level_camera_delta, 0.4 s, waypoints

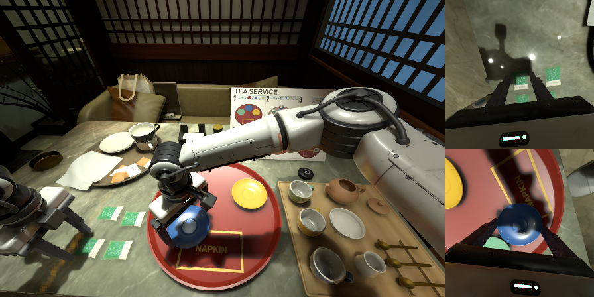R -100 476 210, 0 100 0, -63 0 -78, 121. L -397 479 162, 0 100 0, 5 -1 100, 55. Base. Camera 513, 0 66 75, 100 0 0

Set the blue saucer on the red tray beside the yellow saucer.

R523451556500500500495 L500500500 B500500500
